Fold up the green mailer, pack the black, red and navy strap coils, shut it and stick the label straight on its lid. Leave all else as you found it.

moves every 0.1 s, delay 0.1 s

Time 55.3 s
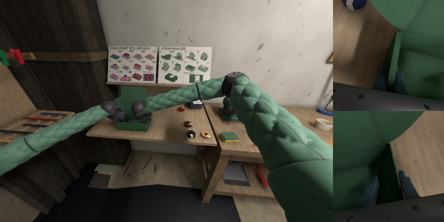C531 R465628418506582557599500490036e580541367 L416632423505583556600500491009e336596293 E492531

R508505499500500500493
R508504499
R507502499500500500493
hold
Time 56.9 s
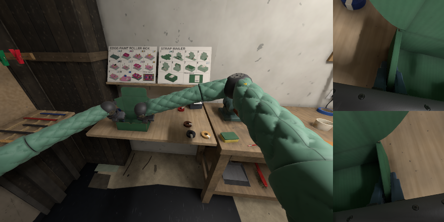C531 R468630418505582557600500490010e583542367 L416632423505583556600500491009e335597293 E492531

R500521499500501500500
R501529499
R500529499
hold
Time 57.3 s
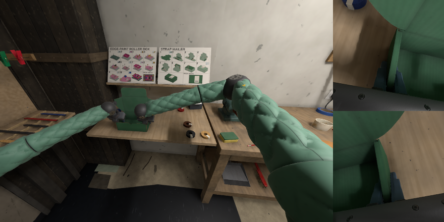C531 R467632419505583556600500490010e582544368 L415632424504583556600500492009e335597294 E492531

hold
hold
R501522501
R501522501504501500512 L502500501502500500512
hold
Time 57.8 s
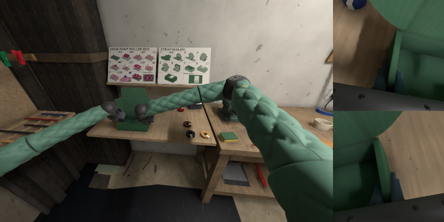C531 R467633419505584554600500490009e582545369 L415632424504583556600500492009e335597295 E492531

R501523501
hold
hold
R502519503507501498500
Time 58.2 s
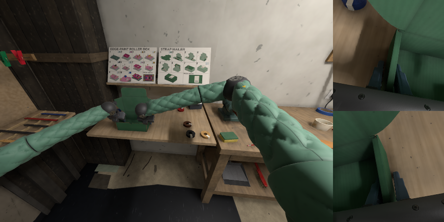C531 R467633418504585552600502491021e582546369 L415632424504583556600500492021e335597295 E492531

R502519503
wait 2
R502507503
R502494501 L501498498
R500477490 L500481487501500500500e493491494
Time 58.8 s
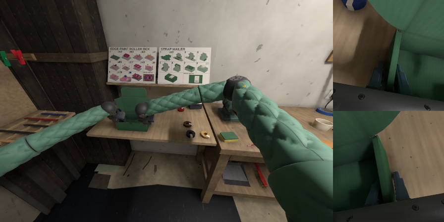C531 R467633418504585552600501491021e583545368 L415632424505582556600500492021e335597294 E492531

R499461477 L499461473e487482489
R499450467 L497448466
R503453468502500500506 L495451470501501500511
R517467484 L483466494501503500500
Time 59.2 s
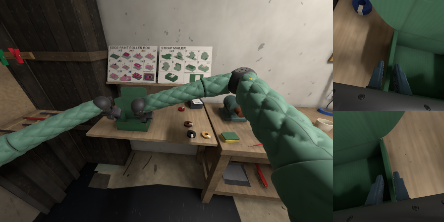C532 R467617407505582557600500490021e585536365 L415617412505582557600500491021e330590287 E492531

R534482501499500500513 L469481520501505499521
R547493512498501500500 L461492536501506499500
R551495515498501500507 L458494537502506500511
R553494514498500500500e542500486 L456499528503506500500e499498499
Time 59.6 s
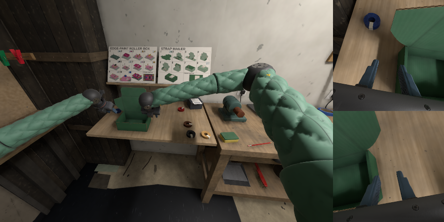C531 R482610408505583556599500490042e597531362 L401609421510581558599499484052e327586285 E492531

R552493513498500500508 L456507518503506500511
R550493514498500500500 L463514518502506500500
R547497519498500500507 L476518526502506500511
R541503529 L491519540502506500500
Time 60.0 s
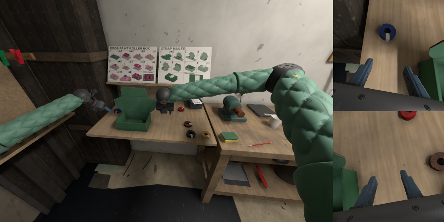C531 R503608415505585553599500490057e617531355 L384613431516579559597500475073e326586283 E492531

R536508537498500500507 L502517551502506500511
R529511542498500500500e503511500 L508514555502506499500e536509547
R526511544498500500508e499511503 L508511551503505500500
R525510545e494513506 L505505531502503500500
